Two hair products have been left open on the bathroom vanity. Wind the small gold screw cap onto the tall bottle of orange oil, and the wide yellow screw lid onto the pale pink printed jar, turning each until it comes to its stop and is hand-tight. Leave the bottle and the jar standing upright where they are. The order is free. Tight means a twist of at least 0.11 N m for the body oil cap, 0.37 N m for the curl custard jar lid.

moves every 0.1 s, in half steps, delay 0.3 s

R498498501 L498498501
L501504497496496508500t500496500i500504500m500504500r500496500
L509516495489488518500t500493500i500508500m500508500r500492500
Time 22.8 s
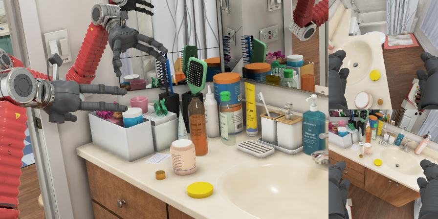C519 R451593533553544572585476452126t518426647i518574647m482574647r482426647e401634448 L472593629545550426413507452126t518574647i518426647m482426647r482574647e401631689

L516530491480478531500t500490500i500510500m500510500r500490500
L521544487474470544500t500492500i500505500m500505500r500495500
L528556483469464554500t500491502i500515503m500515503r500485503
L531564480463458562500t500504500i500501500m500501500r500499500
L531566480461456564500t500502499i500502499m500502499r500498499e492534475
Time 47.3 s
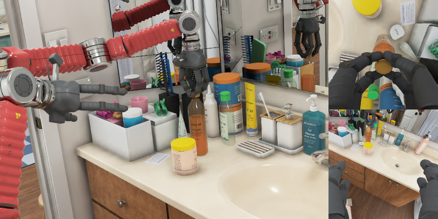C519 R451593533553544572585476452126t518426647i518574647m482574647r482426647e401634448 L511637681499600501428499569000t520506645i518492645m482495645r482508645e431596680

L498504501
hold
hold
L498502501498504501500t498492497i500513495m500511495r500487494
L498502501498522501500t498487494i500519490m500518490r500480489
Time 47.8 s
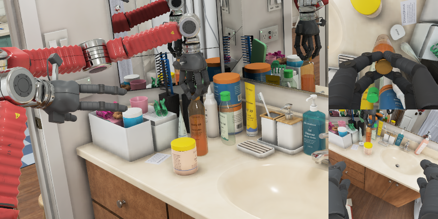C519 R451593533553544572585476452126t518426647i518574647m482574647r482426647e401634448 L511639681500600501428499569000t520507645i518492645m482495645r482508645e431597680

L498502501500544500500i500520490m500519490r500479489
L500504500501562502500t498487493i500521489
L500504500501572502500
L498502501500576500500
L496504501500576500500
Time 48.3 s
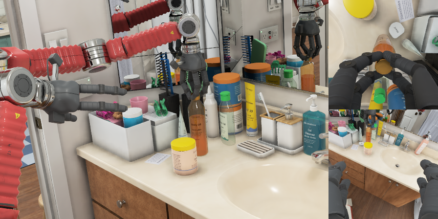C519 R451593533553544572585476452126t518426647i518574647m482574647r482426647e401634448 L511639681500600500440500580000t520506645i518492645m482495644r482508645e430597680

L498504501500576500500
L500504500500578500500
L499502503500580500500
L499504503500578500500
L498504501500576500500
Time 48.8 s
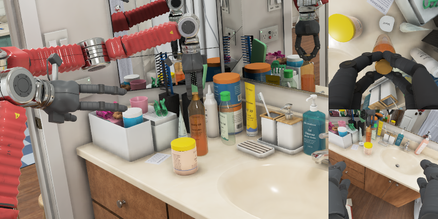C519 R451593533553544572585476452126t518426647i518574647m482574647r482426647e401634448 L511639681500600500503500600000t520505645i518492645m482495644r482508645e430596681

L500502500500578500500
L500502500500578500500
L498504501500578500500
L498504501500578500500
L498504501500580500500
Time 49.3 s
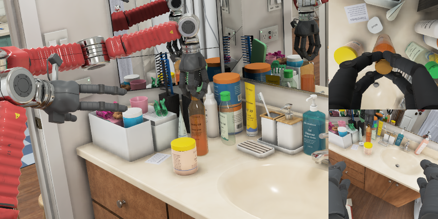C519 R451593533553544572585476452126t518426647i518574647m482574647r482426647e401634448 L511639681500600499573501569000t520505645i518492645m482495644r482508645e430595682

L500504500499578498500
L498502501499576498500
L498504501500578500500
L500504500500578500500
L498504501500580500500
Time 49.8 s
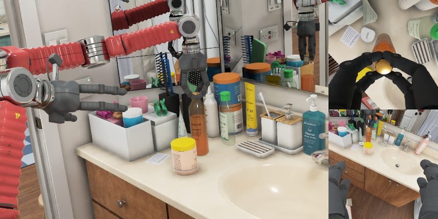C519 R451593533553544572585476452126t518426647i518574647m482574647r482426647e401634448 L511639681500600498600500505000t520505645i518492645m482496644r482508645e430594682

L498504501500576500500
L498504501500554500500
hold
L498504501498506501500
hold
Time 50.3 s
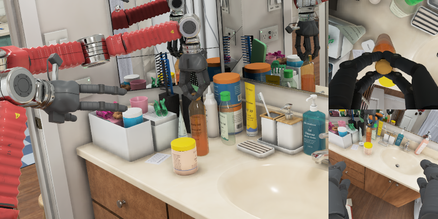C519 R451593533553544572585476452126t518426647i518574647m482574647r482426647e401634448 L511639681499600499580500440000t520505645i518492645m482496644r482508645e430593681

hold
L497504499500502500500
L497508499500516500500
L498512501500538500500
L498516501498558501500
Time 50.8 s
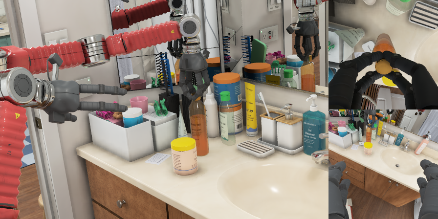C519 R451593533553544572585476452126t518426647i518574647m482574647r482426647e401634448 L511639681499600499577500436000t520505645i518492645m482496644r482508645e430593681

L498518501498570501500
L498518501500576500500
L498520501500576500500
L499520503499576503500
L499520503499576503500
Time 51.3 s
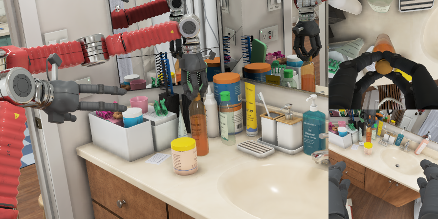C519 R451593533553544572585476452126t518426647i518574647m482574647r482426647e401634448 L511639681500600499541499409000t520505644i518492645m482496644r482508645e430593682

L498520501499566503500
L498522501501552502500
L498522501501540502500
L498520501499532503500
L498520501499528503500
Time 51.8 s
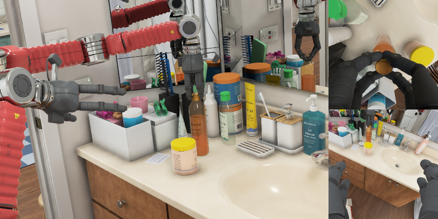C519 R451593533553544572585476452126t518426647i518574647m482574647r482426647e401634448 L511640681499600500483500401000t520505644i518492645m482496644r482508645e430592682

L499522503501528502500
L496520501501528502500
L496520501501528502500
L499522503499528503500
L499522503499528504500
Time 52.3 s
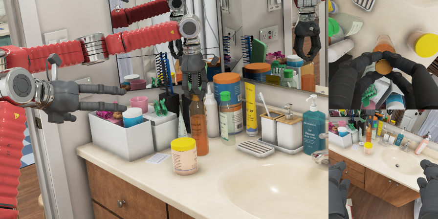C519 R450593533553544572585476452126t518426647i518574647m482574647r482426647e401634448 L511640681500600501452501412000t520505644i518492645m482496644r482507645e430592682

L497520503501528504500
L497522503501528502500
L497522503501522502500
L497520503501514502500
L497522503501510504500
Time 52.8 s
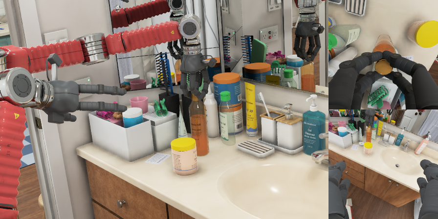C519 R451593533553544572585476452126t518426647i518574647m482574647r482426647e401634448 L511640681500600502432501427000t520505644i518492645m482496644r482508645e430591681

L501500502500500500500
hold
hold
hold
hold
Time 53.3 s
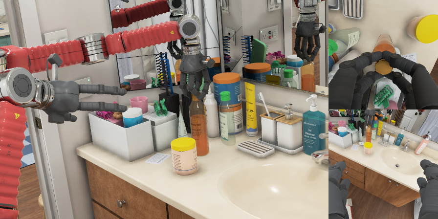C519 R451593533553544572585476452126t518426647i518574647m482574647r482426647e401634448 L512640682501600502427502432000t520504644i518492645m482497644r482507645e430591682

Lt498493496m500513493
Lt500507499i500513494m500495500r500487494
Lt500506499m500496500
Lt499506499
Lt499506499m500495500
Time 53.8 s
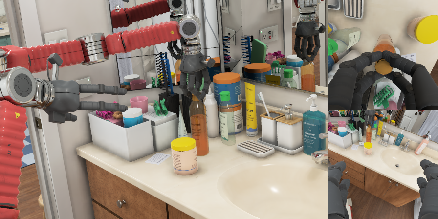C519 R451593533553544572585476452126t518426647i518574647m482574647r482426647e401634448 L512640682501600502427502432000t520505644i518492645m482497644r482507645e430591682

Lt499507499i500512495m500495500
Lt499508499i500507497m500494501r500492497
Lt499510501m500492502
Lt501506503m500491503
Lm500490503
